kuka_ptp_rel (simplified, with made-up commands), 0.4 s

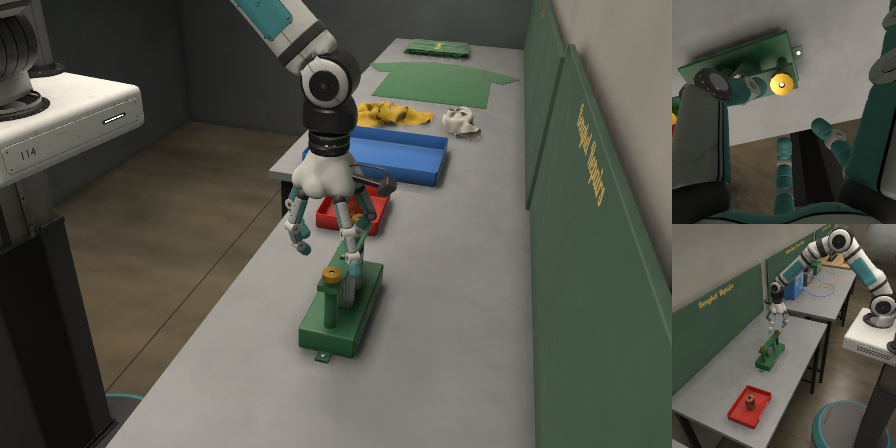R joints -10 37 99 0 44 163, 608 93 218, 0 0 -100, -89 -46 0, 64, tips 0 -41 147, 110 -36 131, 23 32 147, -23 32 147, -110 -36 132. Torso joints 855. Base. Camera 909 -592 676, -33 80 -50, 92 40 3

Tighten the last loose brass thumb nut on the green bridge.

PTP_REL {A1 0.04, A2 -9.96, A3 4.45, A4 0.20, A5 5.66, A6 -9.54}
GRIP(89.4)
SET_thumb({thumb_x 0.0, thumb_y -8.6, thumb_z 0.1})
SET_index({index_x 1.0, index_y -0.3, index_z -1.0})
SET_middle({middle_x 5.0, middle_y 6.2, middle_z 0.1})
SET_ring({ring_x -5.1, ring_y 6.7, ring_z 0.1})
